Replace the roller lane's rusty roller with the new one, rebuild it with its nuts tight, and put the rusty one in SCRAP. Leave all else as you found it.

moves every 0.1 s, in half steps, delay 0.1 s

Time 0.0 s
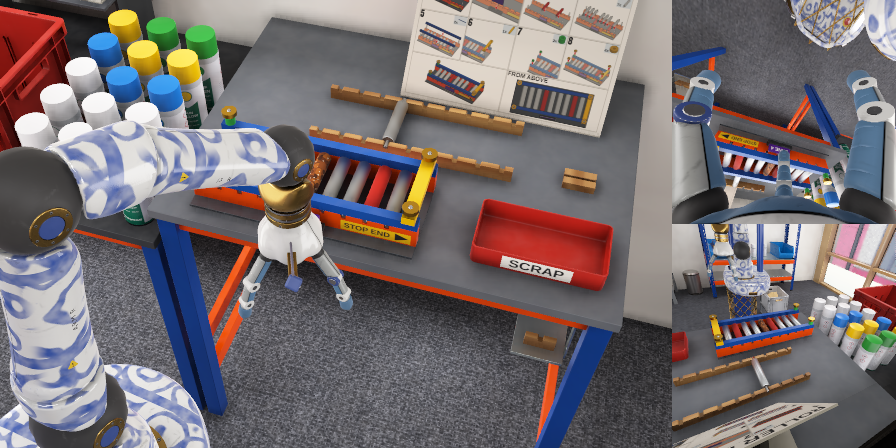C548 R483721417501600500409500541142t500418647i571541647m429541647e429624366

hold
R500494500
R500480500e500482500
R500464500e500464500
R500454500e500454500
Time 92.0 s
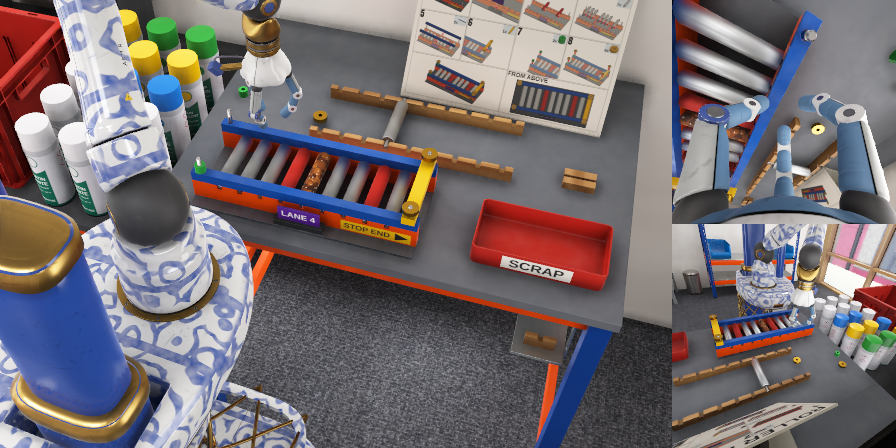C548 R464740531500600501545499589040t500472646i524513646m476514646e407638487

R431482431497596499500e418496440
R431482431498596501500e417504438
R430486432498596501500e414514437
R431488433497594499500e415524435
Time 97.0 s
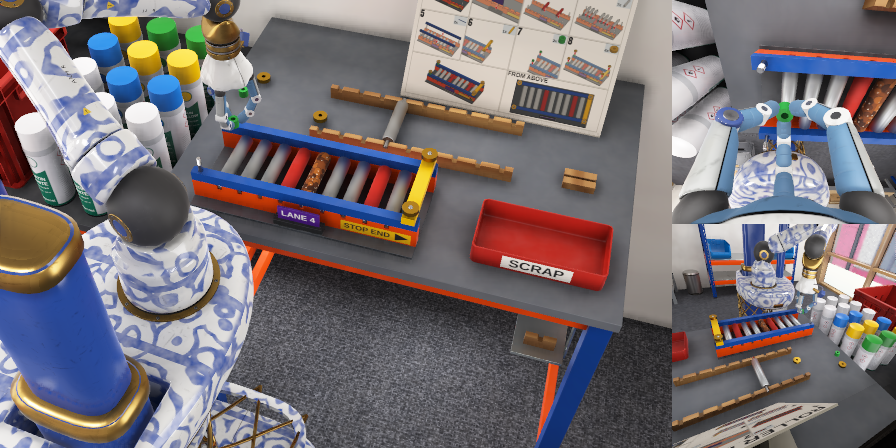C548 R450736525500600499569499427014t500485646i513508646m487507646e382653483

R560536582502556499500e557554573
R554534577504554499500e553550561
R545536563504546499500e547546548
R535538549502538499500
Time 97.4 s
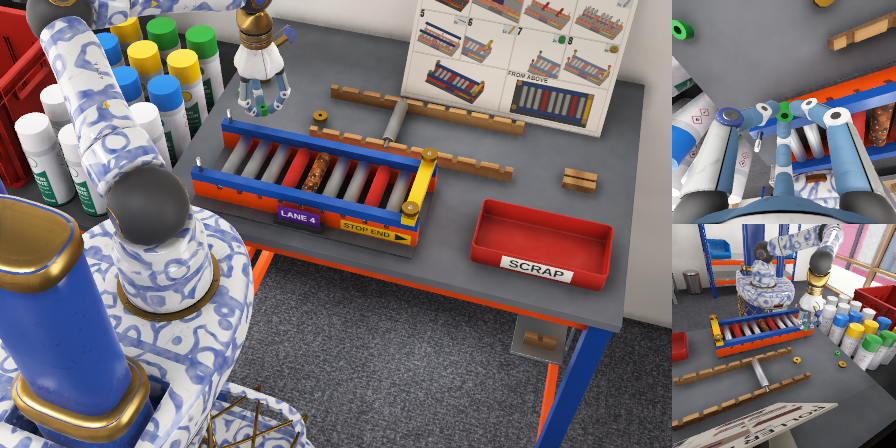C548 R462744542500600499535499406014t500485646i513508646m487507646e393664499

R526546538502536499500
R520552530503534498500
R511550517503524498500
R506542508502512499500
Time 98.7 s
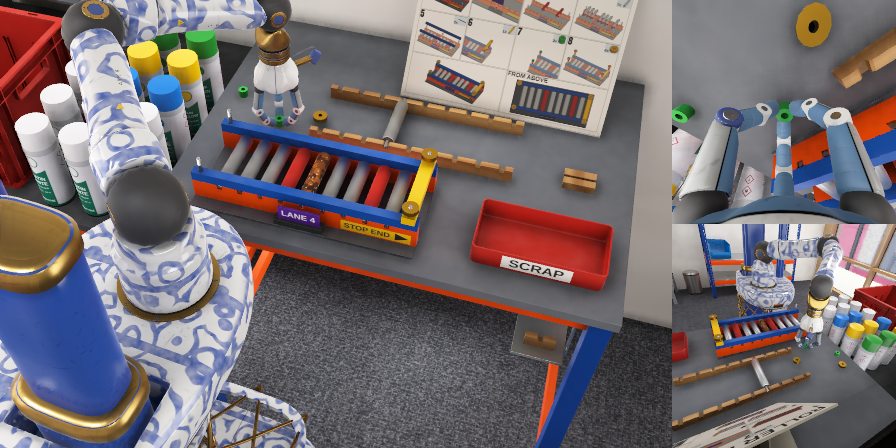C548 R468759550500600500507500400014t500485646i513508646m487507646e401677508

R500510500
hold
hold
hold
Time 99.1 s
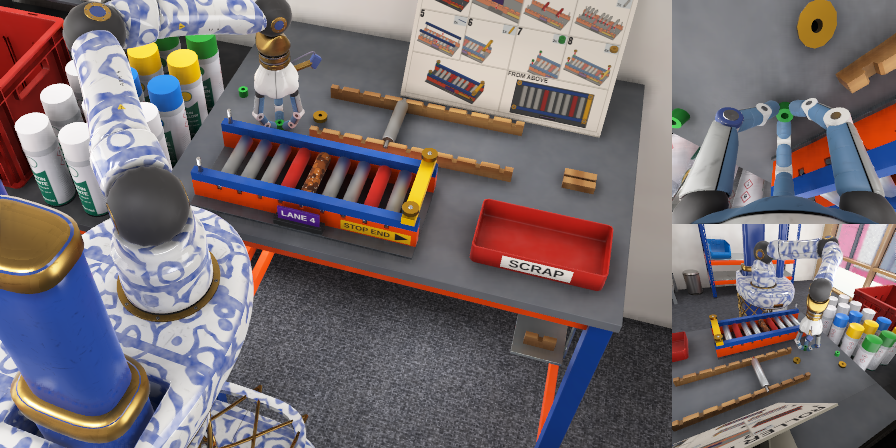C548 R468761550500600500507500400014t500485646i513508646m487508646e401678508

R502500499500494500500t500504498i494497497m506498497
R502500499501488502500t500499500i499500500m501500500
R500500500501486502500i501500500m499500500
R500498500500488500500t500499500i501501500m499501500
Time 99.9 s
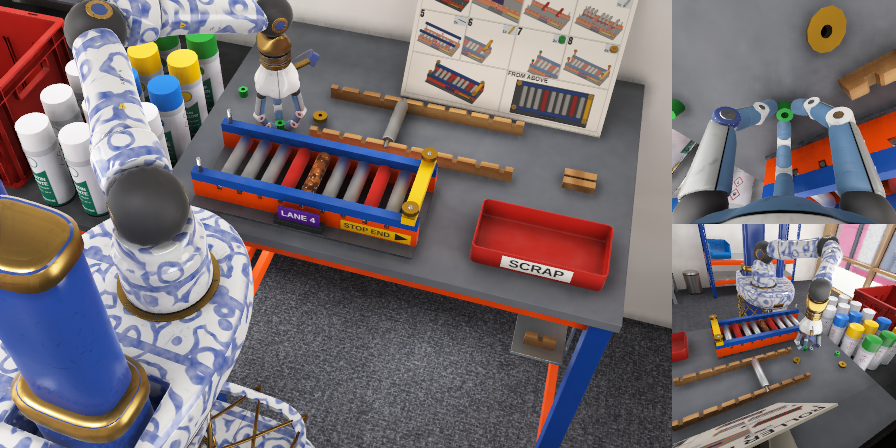C548 R468761550500600500517500401019t500483646i516509646m485509646e402677508

Ri503502500
R500492500t500496500i504502500m496502500
R500472500t500495500i505503500m495503500
R508456494500506500500e499484496
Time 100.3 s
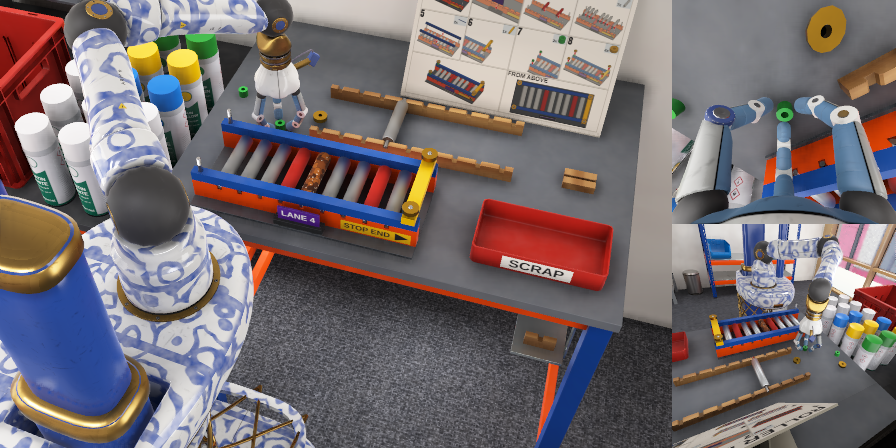C548 R468761550499600500517500401030t500477646i520512646m480511646e402677508

R523454484500518500500
R546458471500532500500t500499500
R570462457499546498500
R585464447499556498500e549492512
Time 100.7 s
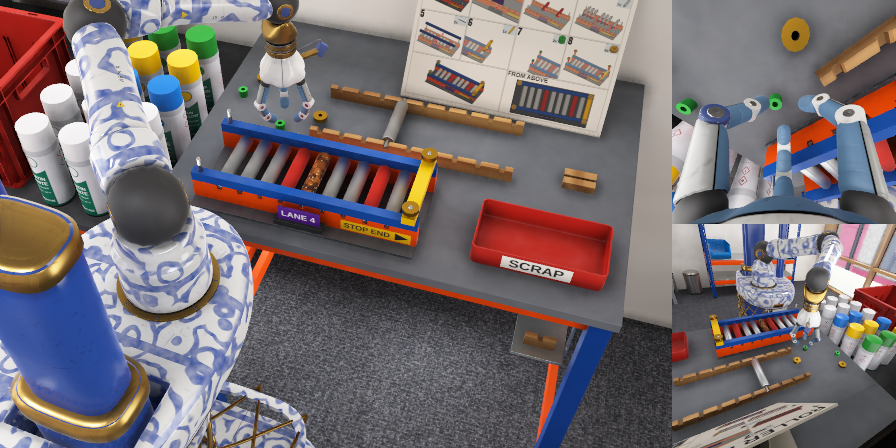C548 R473752547500600500505500400039t500473646i524514646m476514646e404673507

R592470443498560501500e558496514
R595472441498562501500e568496515
R596472442500562500500e571498512
R595472441499562498500e572500510
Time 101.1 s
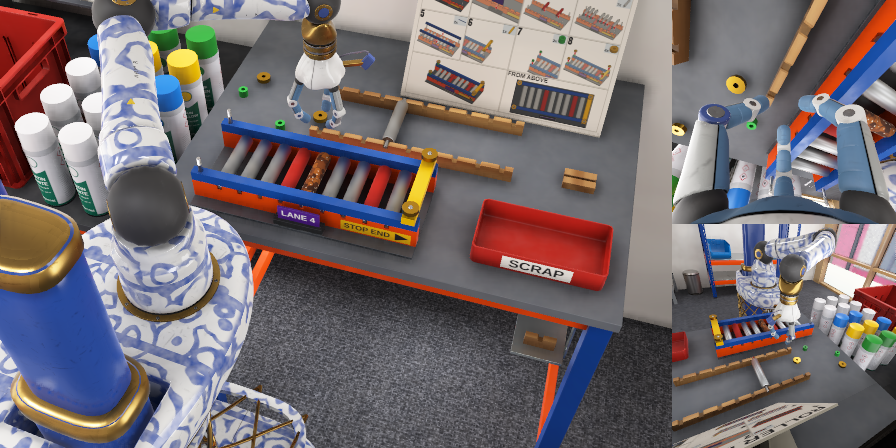C548 R492745536499600500462500408039t500472646i524514646m476514646e416671510

R597472439499562498500e577500506
R597472439500562500500e583500502
R596472442500560500500e585502498
R594472443499560498500e586500492
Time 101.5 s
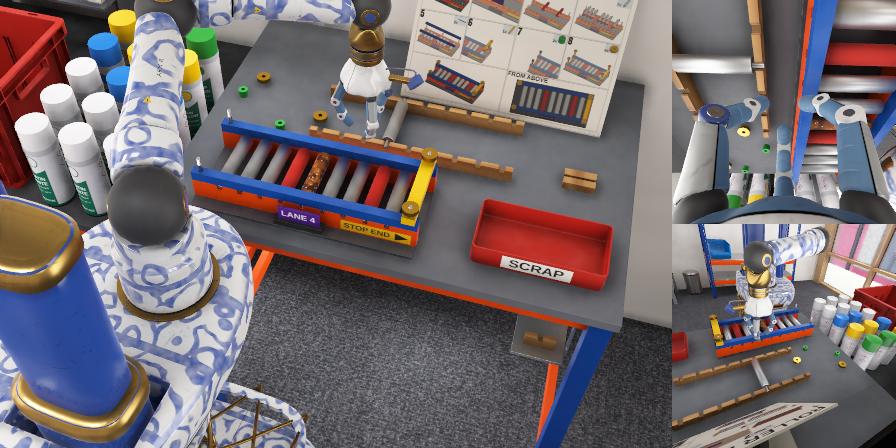C548 R513739523500600500424500434039t500472646i524514646m476514646e433671512

R592474443499558498500e586502488
R585478447499554498500e582506486
R569488458500544500500e569506485
R548498470500530500500e547506487
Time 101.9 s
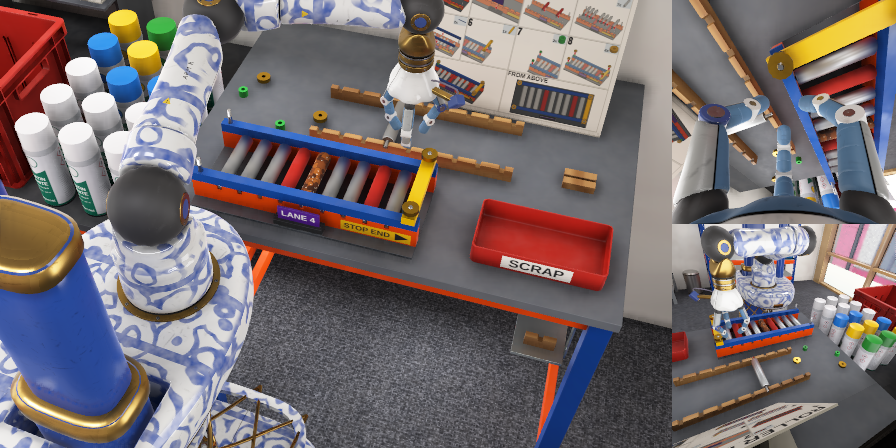C548 R532733511500600500404500472039t500472646i524514646m476514646e451671510

R527504482500516500500
R512506492
R503504498501502497500
hold
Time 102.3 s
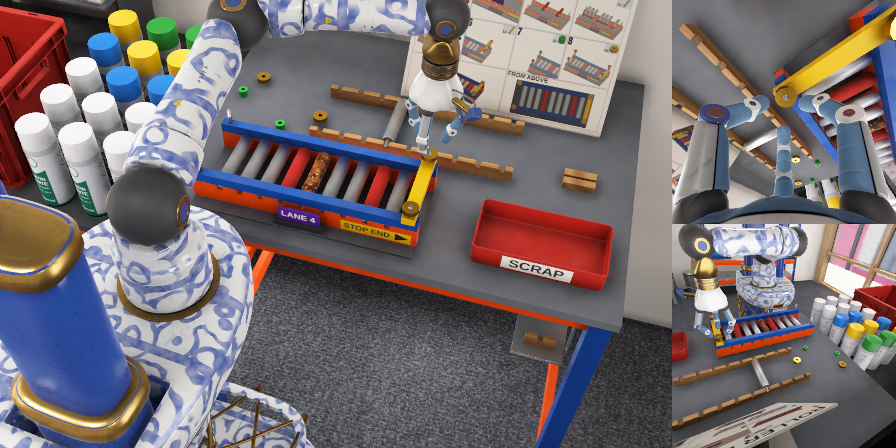C548 R540734507499600500401499486039t500472646i524514646m476514646e459672508

hold
hold
hold
R499510496500504500500
R500522490500510500500
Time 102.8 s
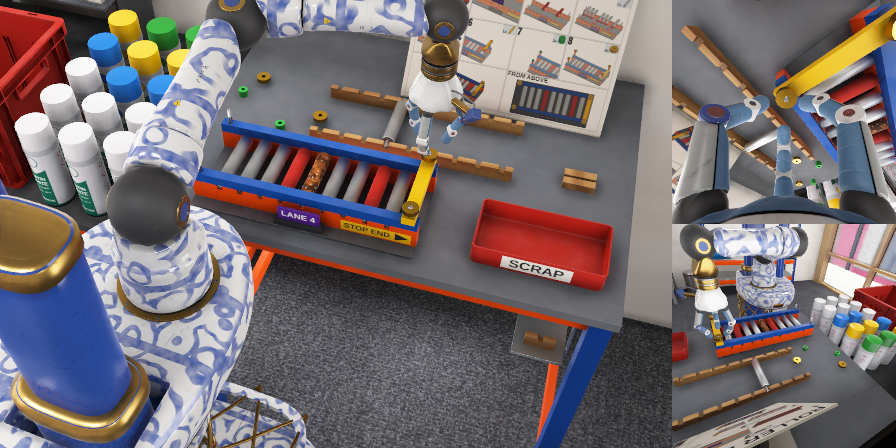C548 R540734507500600500401500487039t500472646i524514646m476514646e458672508

R500526490500512500500
R500522493500510500500
R501518497500508500500
R502514499500508500500
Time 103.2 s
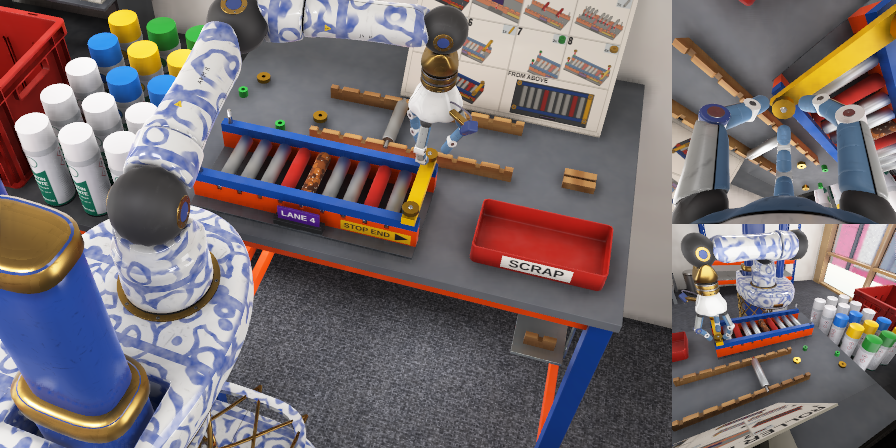C548 R540739505500600500400500494039t500472646i524514646m476514646e458674509

R500508500
hold
hold
R500500500
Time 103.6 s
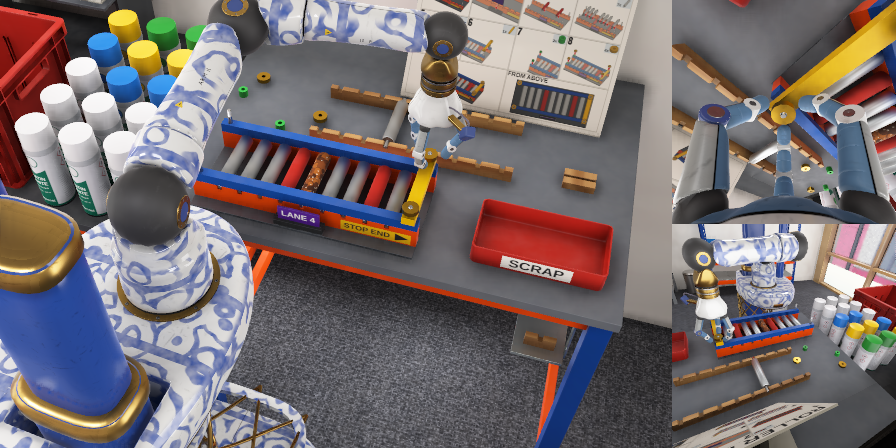C548 R540741505500600500400500498039t500472646i524514646m476514646e458675509

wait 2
Rt500505500i496498500m504498500
hold
Rt500505500i496498500m504498500
Rt500505500i496497500m504498500
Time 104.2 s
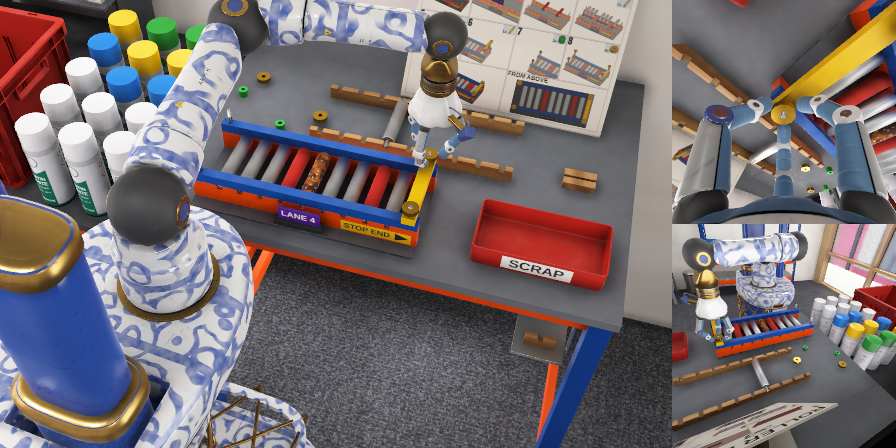C548 R540741505500600500400500497032t500477646i521512646m479512646e458675509

Ri496497500m504498500
Rt500502499i497498499m503498499
Rt500505498i494497497m507496497
Rt500506497i493496496m508495496
R500500500500474500500e500502500
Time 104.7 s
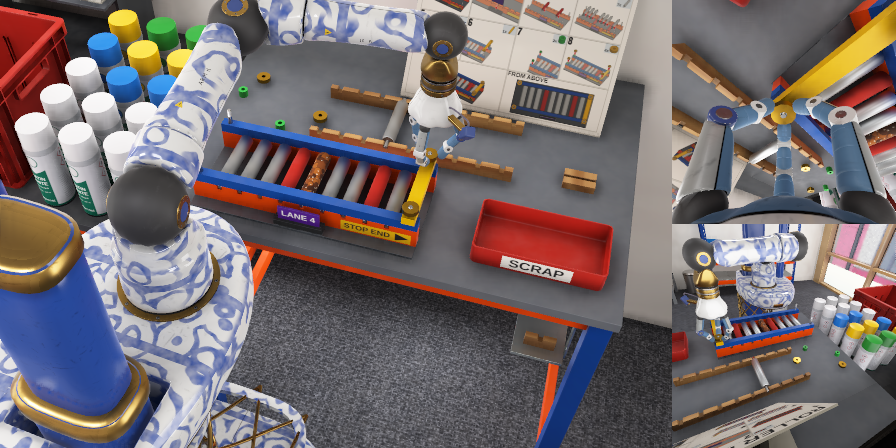C548 R540741505500600500400500497025t500479646i517510646m482511646e458675509

R500500500500430500500i495497497
R500498500500398500500m507496497e502486496
R500498500500386500500i495495497
R500498500502384499500t500507497i494494497m509495496e501482494
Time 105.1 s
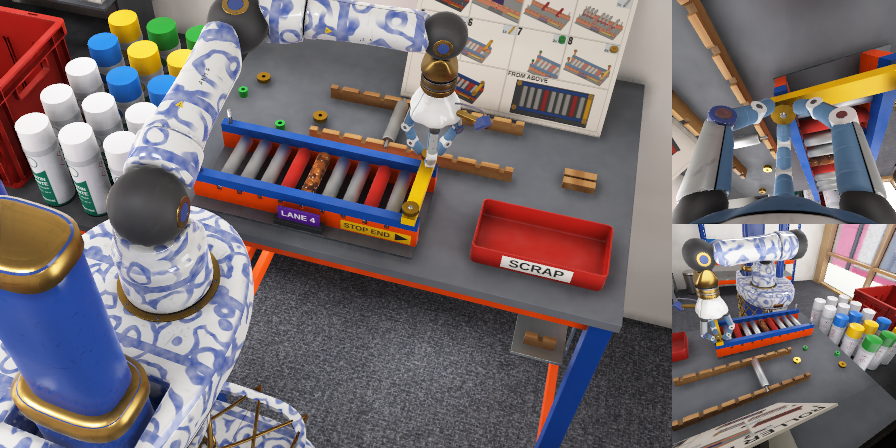C548 R540741505500600500416500446024t500480646i517511645m482510646e458674508

R499498498503386501500t500508497i492494496m510494495
R500498500500384500500e500480493
R500498500500384500500
R500498500500386500500t500509496i492494496e502480492
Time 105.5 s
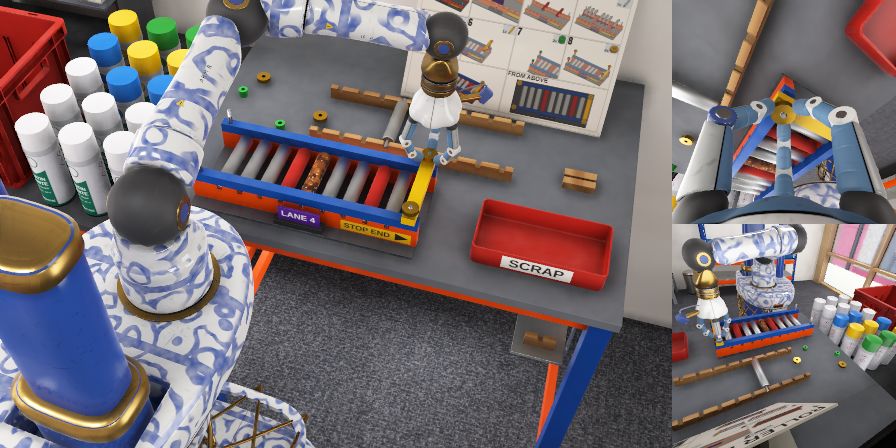C548 R540741505500600500484500401024t500480646i517510645m483510646e459670507

R499498498503384501500
R497498499502386499500e503478491
R499500498500384500500
R498498501500384500500
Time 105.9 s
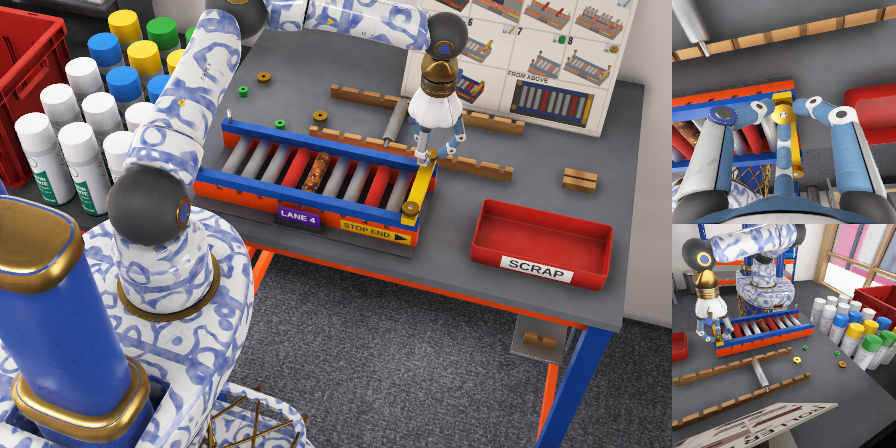C548 R540741505500600500564500423024t500480646i517510645m483510646e459665505

R499498498501386502500e505476487
R499498498501384502500
R499498498500386500500
R499500498502386499500e504476485
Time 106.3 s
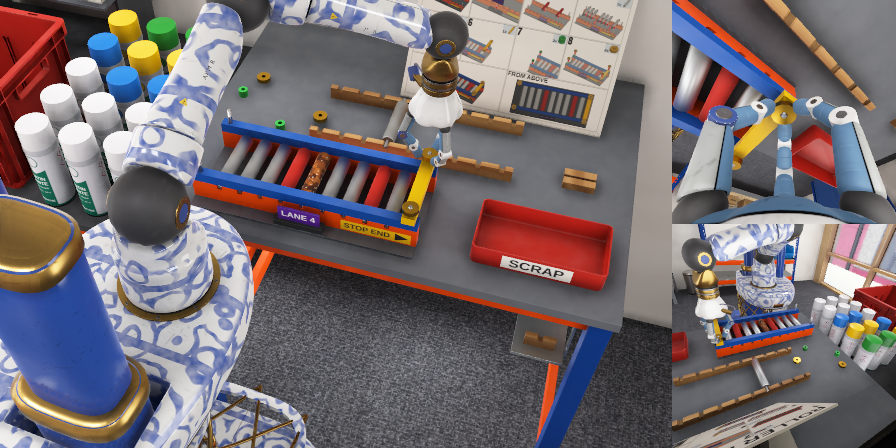C548 R540741505500600500599500487024t500480646i517510645m483511646e461660502

R499500498501386502500
R499498498500386500500
R499498498500384500500t500507497i492492496m509492495e508476480
R499498498500384500500
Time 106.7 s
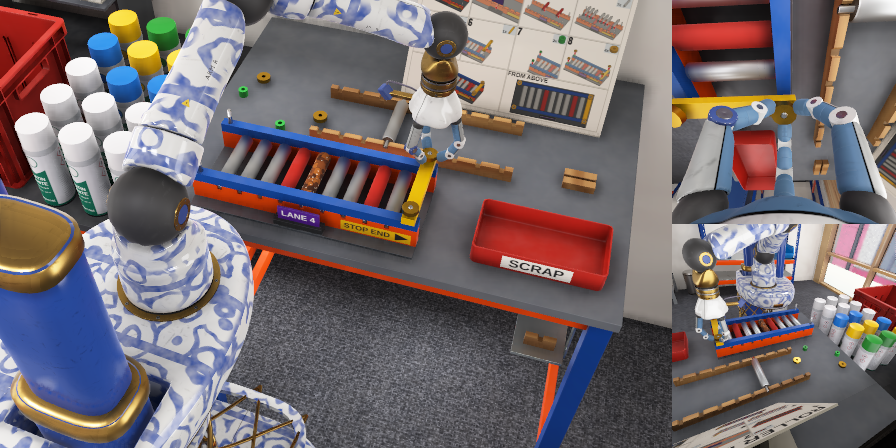C548 R540741505500600500576500565024t500481646i517511645m483511646e462654498

R499500498501386502500e512478478
R499500498501386502500
R499500498500384500500
R499498498500386500500e512480478
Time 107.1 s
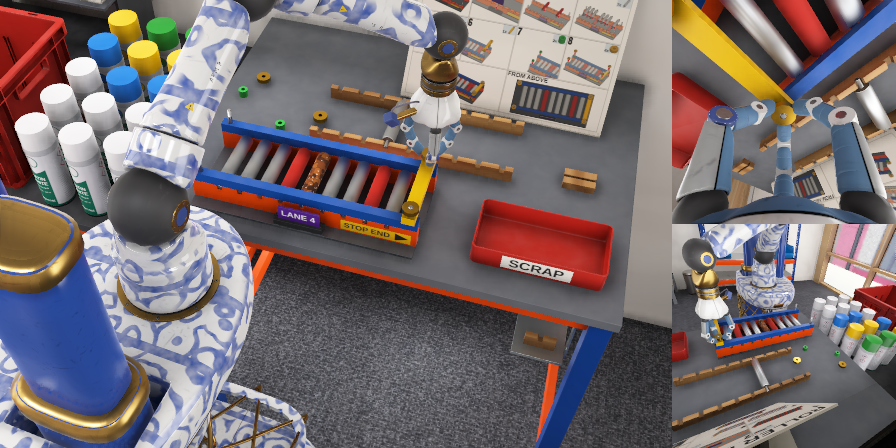C548 R540741506500600500490500600024t500480646i516510645m482510646e465649493

R499498498500386500500
R499500498501386502500
R501500497503386501500i494492496m511494495e515484475
R502500499502386499500
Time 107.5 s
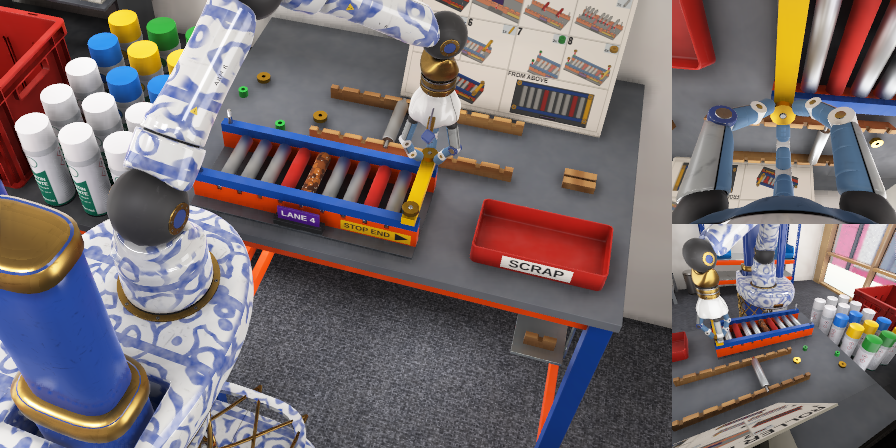C548 R540741505500600500426500567024t500480646i516510645m482509646e468645488

R499500498500386500500e520480465
R499500498500394500500e531476450
R499502498501414502500e542474430
R499502498501426502500e562478405
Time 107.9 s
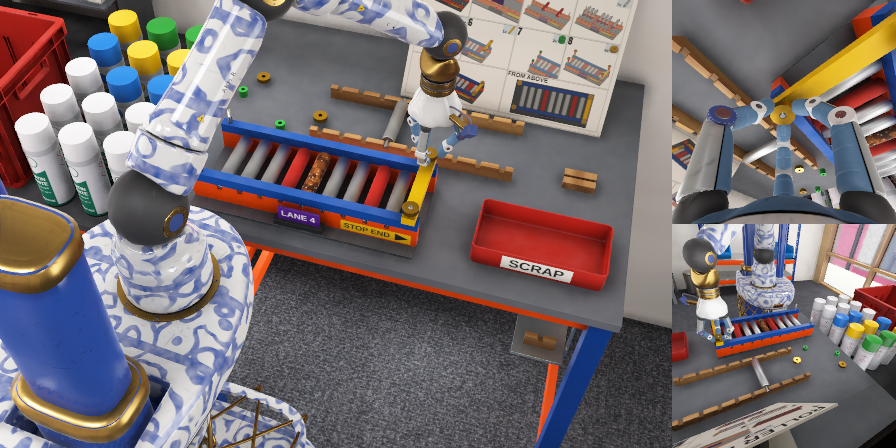C548 R540741505500600500401500483024t500479646i517509645m483509645e472640480

R500500500500440500500m509495496e562488403
R502498499502466499500
R500498500
hold
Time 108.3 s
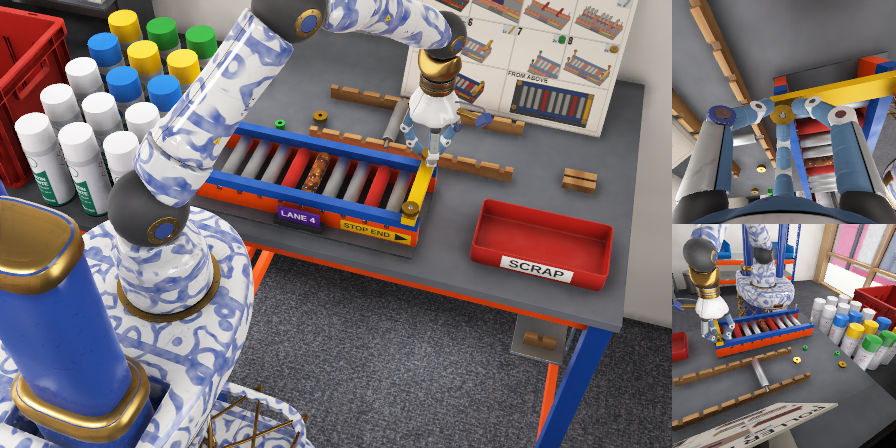C548 R540741505500600500413500450024t500479646i517509645m483509646e483637464

R500500500501500502500t500507497i496495498m506496497
Ri497495498m505497497
hold
R500500500500502500500t500504499i498497499m504498499
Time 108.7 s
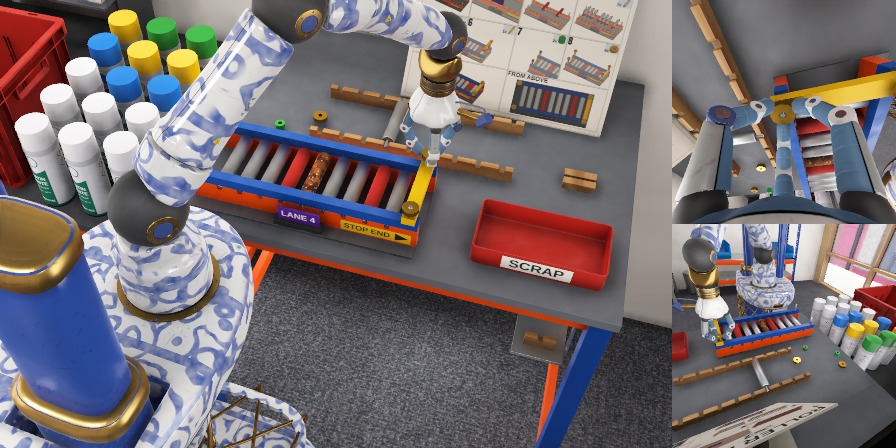C548 R540741505500600500413500450024t500479646i517509646m483510645e483637463

R500500500500510500500t500501500i499499500m501499500e504500495
R500498500500520500500t500499500i501500500m499500500e506500491
R500500500500538500500t500499500i501501500
R500500500500558500500t500498500i502501500m498500500
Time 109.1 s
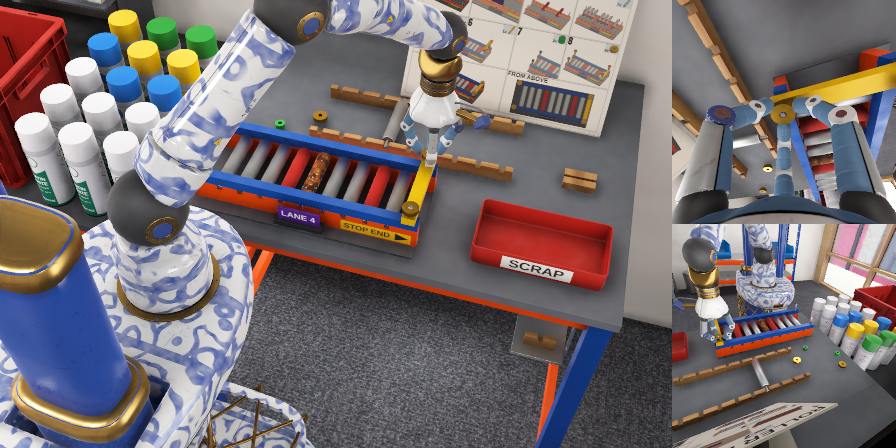C548 R540741505500600500408500460027t500478646i519509646m482511646e484637463

R500496500498586501500t500497500i502502500m498500500
R500496500498608501500t500496500i503502500m497502500
R498498501499616498500i503502500m497502500
R500498500499618498500i503502500m497502500
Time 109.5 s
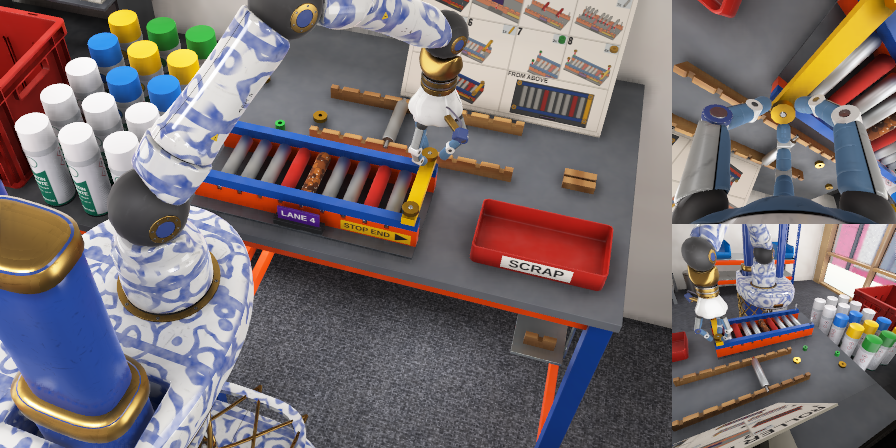C548 R540740505500600500401499514032t500475646i521511646m480511646e481637466

R500498500498618501500t500499500i502502500
R500500500498618501500
R500500500497618499500i501501501m499501501
R500498500499618498500
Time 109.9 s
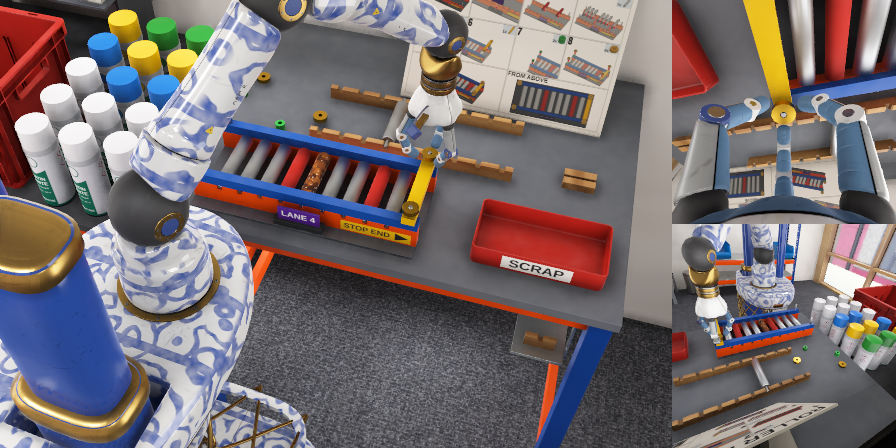C548 R540740505500600500448500585038t500473647i523513646m477513646e478638471

R500500500500620500500
R500500500500618500500
R500500500498618501500
R498500501498618501500
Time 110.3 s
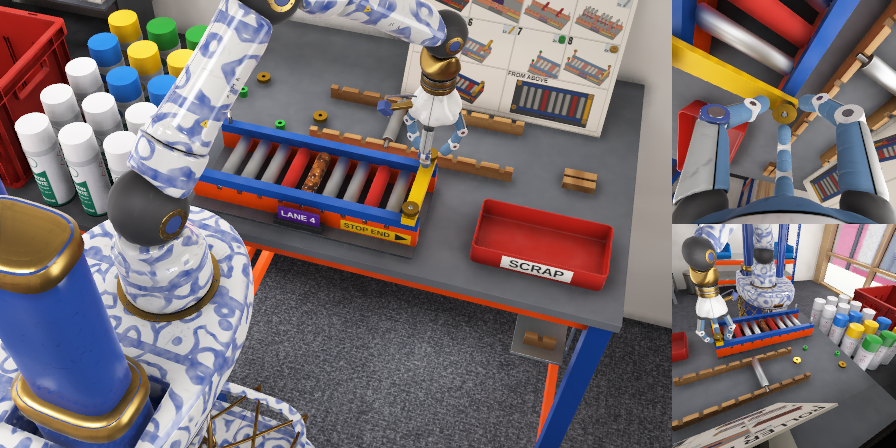C548 R540740505500600500531500595039t500473647i524514647m476514647e475639476

R500500500499618498500e481512532
R500500500499618498500
R500500500500618500500
R500500500500618500500
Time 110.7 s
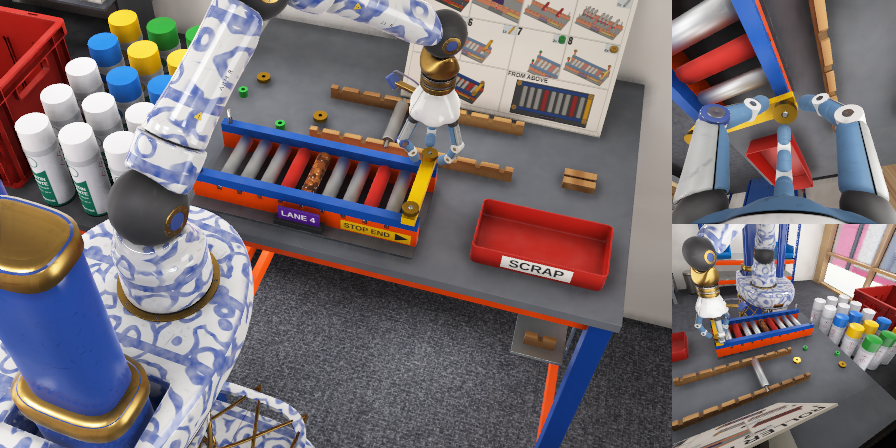C548 R540740506500600500596500526039t500473647i524514647m476514647e471641482

R499500498498618501500
R500500500497616499500
R500500500499618498500e482520531
R500500500499618498500
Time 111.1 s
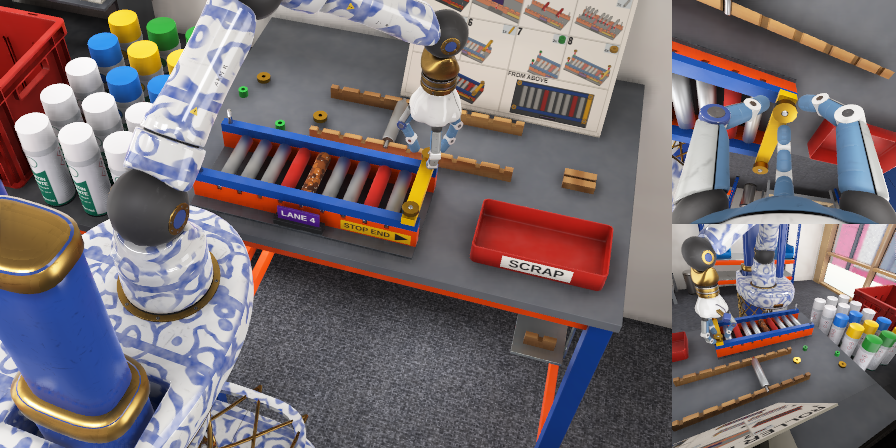C548 R540740505500600500582500443039t500473647i524514647m476514647e468644487

R500500500500618500500
R502500499498618501500
R500500500498618501500
R500500500499618498500e485526527
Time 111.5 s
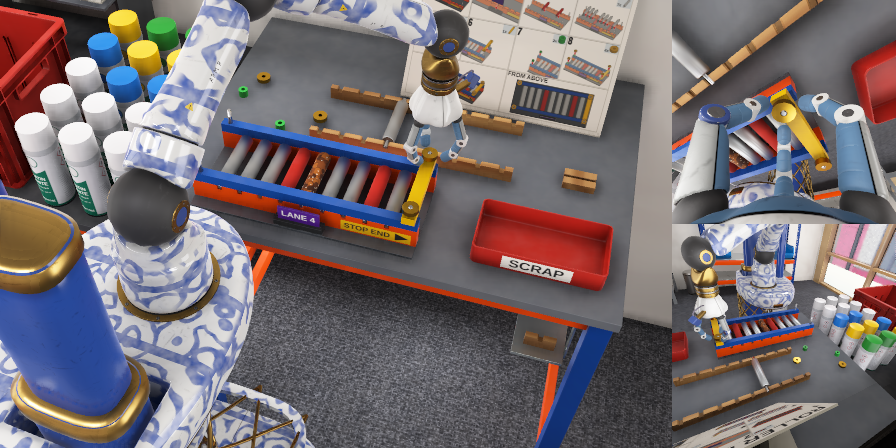C548 R540740505499600500510500400039t500473647i524514647m476514647e465649493

R499500498499618498500
R500500500497620499500
R500502500498620501500e489538529
R500502500500608500500
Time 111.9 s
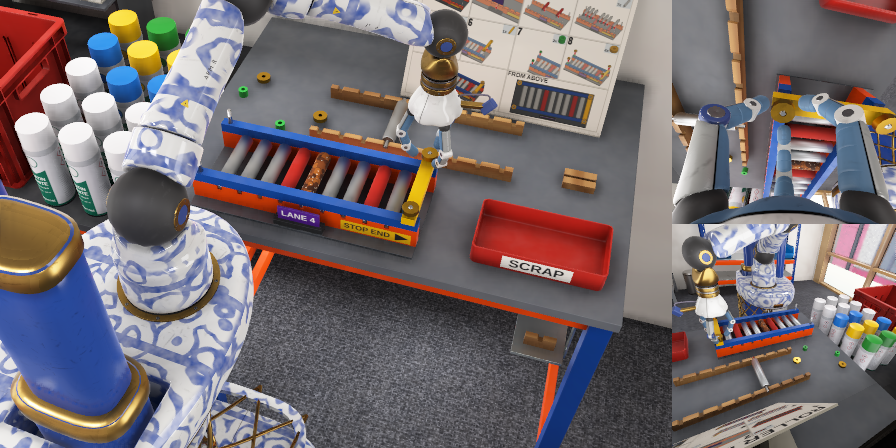C548 R540740505500600500438500421039t500473647i524514647m476514647e462654498

R500502500500578500500
R500502500500552500500
R500502500500538500500
R500502500500536500500e497516509
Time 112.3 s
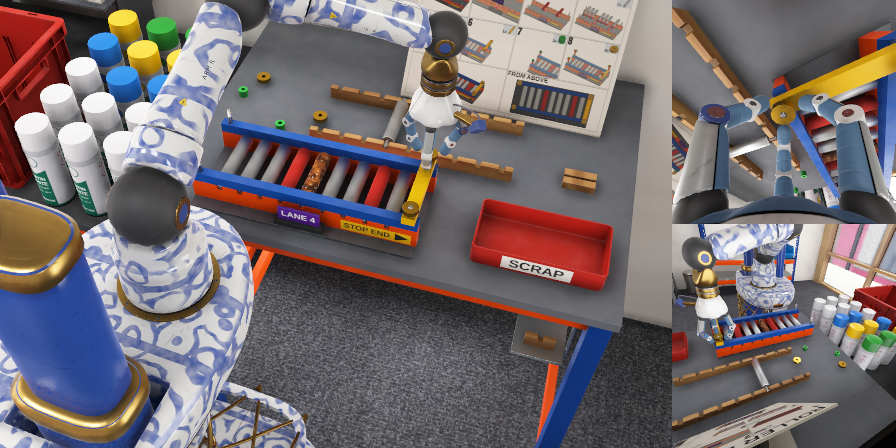C548 R540740505500600500403500475039t500473647i524514647m476514647e461659502

R501502497498538501500e495534518
R501502497498536501500e492592542
R500500500500522500500e491596540
R499500506
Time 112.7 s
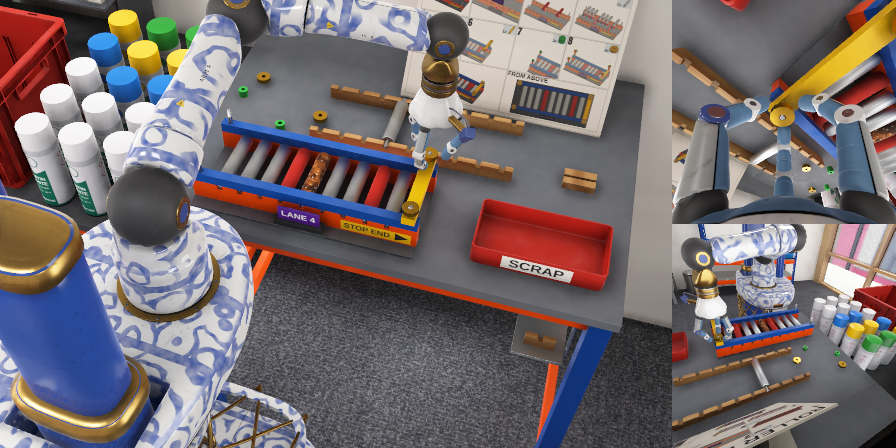C548 R540741505500600500400500501039t500473647i524514647m476514647e459669506

hold
R500500500500500500500
R500500500
Rt500502500i497499500m503498500
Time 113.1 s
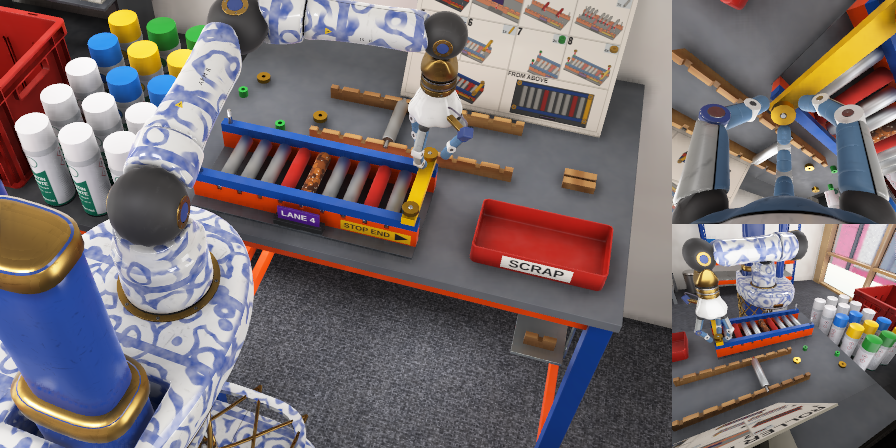C548 R540741505500600500400500502039t500473647i524514647m476514647e458675509

Rt500505500i495497500m505497500
Ri495497500m505497500
Rt500505500i495497500m505497500
Rt500501500i498499499m502499499
